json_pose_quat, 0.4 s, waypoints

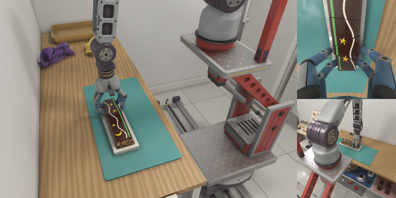R 659 26 45, 0 0 -100, 100 2 0, 70, tips 18 -43 147, 18 43 147, -18 30 147, -18 -29 147. Base. Camera 758 756 651, -27 -74 -62, -94 34 0
{"arm": {"position": [0.659, 0.026, 0.045], "rotation": [0.001, 0.699, 0.715, -0.002], "gripper": 0.070, "thumb": [0.018, -0.043, 0.147], "index": [0.018, 0.043, 0.147], "middle": [-0.018, 0.030, 0.147], "ring": [-0.018, -0.029, 0.147]}, "base": [0.000, 0.000, 0.000]}

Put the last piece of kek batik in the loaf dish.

{"arm": {"position": [0.659, 0.026, 0.044], "gripper": 0.075, "thumb": [0.018, -0.046, 0.147], "index": [0.018, 0.046, 0.147], "middle": [-0.018, 0.034, 0.147], "ring": [-0.018, -0.033, 0.147]}}
